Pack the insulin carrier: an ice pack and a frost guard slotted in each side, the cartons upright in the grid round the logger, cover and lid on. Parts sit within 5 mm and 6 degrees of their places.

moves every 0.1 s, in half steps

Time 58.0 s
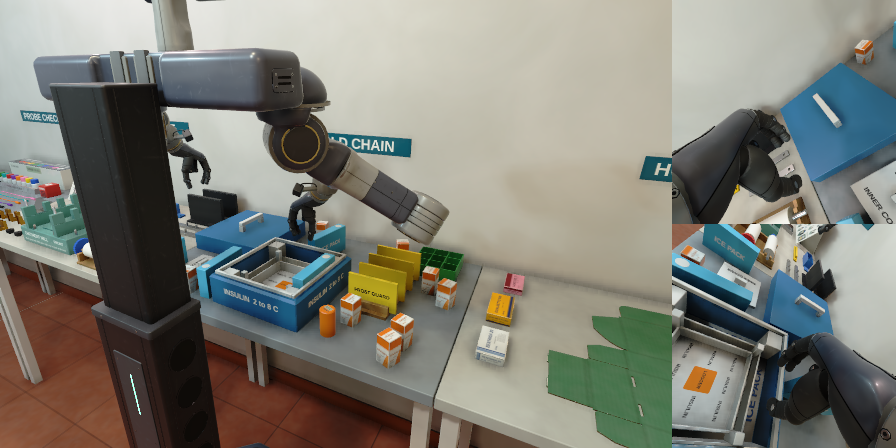C521 R476612512500600500428500569046t515516624i523577626m507577625r490540566l479539559e543571435 L385586559501600500453500412048t515485624i523422625m506422625r490460566l479461560e376599497

B498501504
B491506516
R499498496 B481512533
B471517548
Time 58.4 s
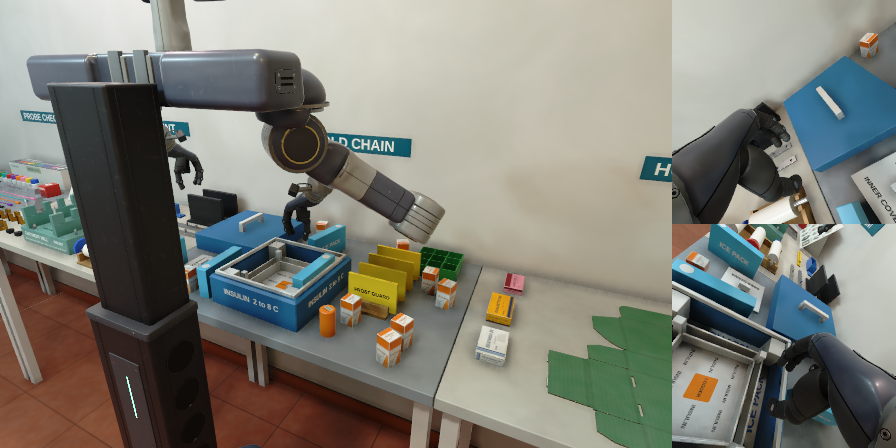C521 R469613513499600500425499566046t515516624i523577626m507577625r490540566l479539559e539571438 L376586555500600500458500409048t515485624i523422625m506422625r490460566l479461560e369599492

B465521559
B462523565
B461522566
B464520561
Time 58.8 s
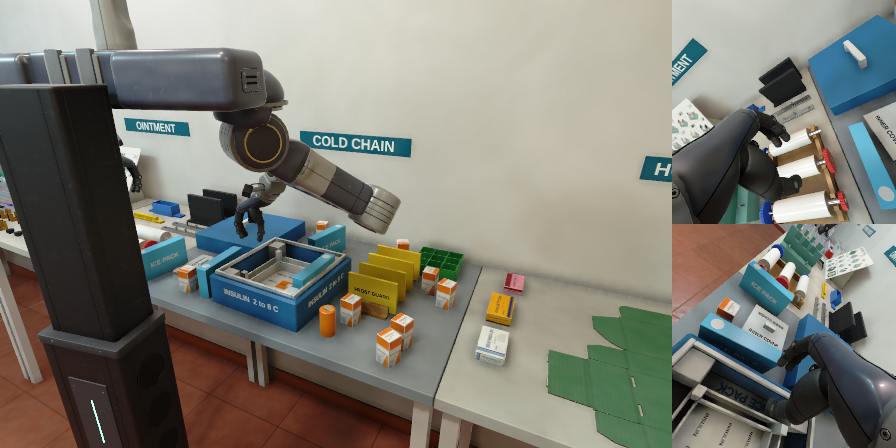C521 R434612507500600500413500550046t515516624i523577626m507577625r490540566l479539559e519571449 L335586531501600500476501403048t515485624i523422625m506422625r490460566l479461560e342599469

B470517551
B478513538
B488507521
hold
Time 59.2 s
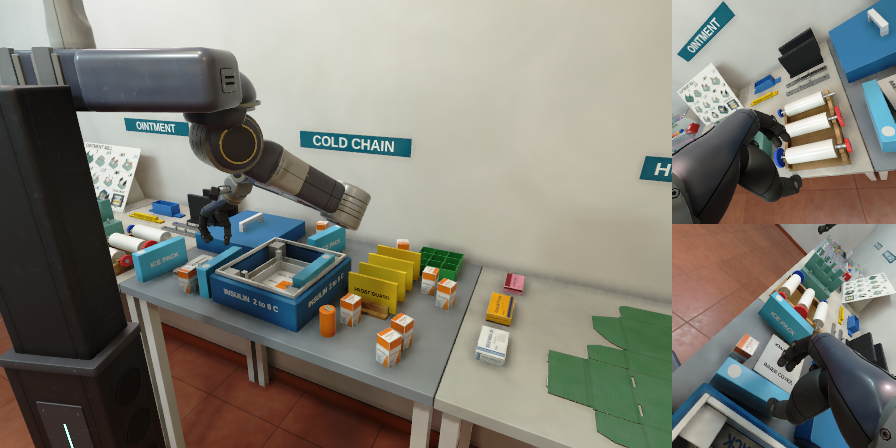C521 R415612501500600500408500539046t515516624i523577626m507577625r490540566l479539559e506571454 L314586512501600501488501401048t515485624i523422625m506422625r490460566l479461560e328599452

hold
hold
hold
hold
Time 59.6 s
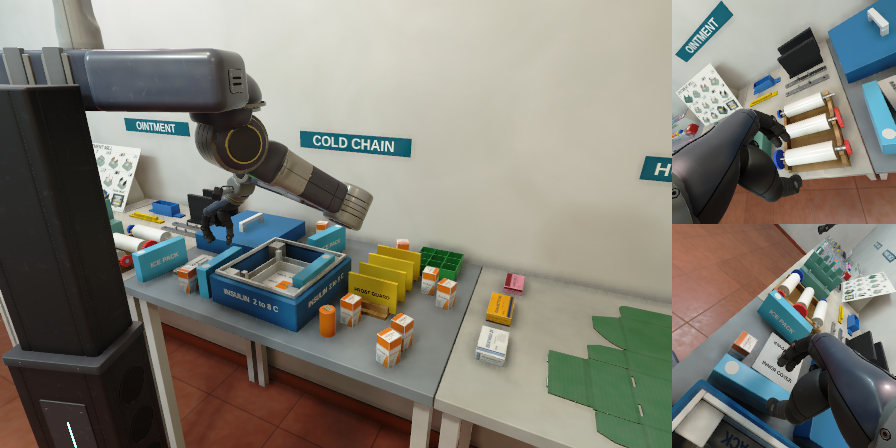C521 R417613503500600500408500539046t515516624i523577626m507577625r490540566l479539559e506571454 L315586515500600500487500401048t515485624i523422625m506422625r490460566l479461560e328599453

hold
hold
hold
hold
